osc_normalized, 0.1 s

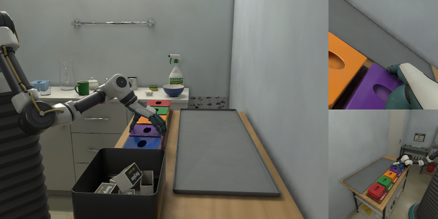R 436 -447 63, 6 2 -100, 64 -77 3, 96, tips 15 -21 119, 21 114 121, 4 111 123, -12 112 119, -28 102 104. Base. Camera -336 -1317 486, 68 68 -28, 71 -71 -1

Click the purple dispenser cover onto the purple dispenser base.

[0.006, -0.007, 0.057, 0.000, 0.000, 0.000, -1.00, 0.000, 0.000, 0.000, 0.000, 0.000, 0.000, 0.000, 0.000, 0.000, 0.000, 0.000, 0.000, 0.000, 0.000, 0.000, 0.000, 0.000, 0.000]
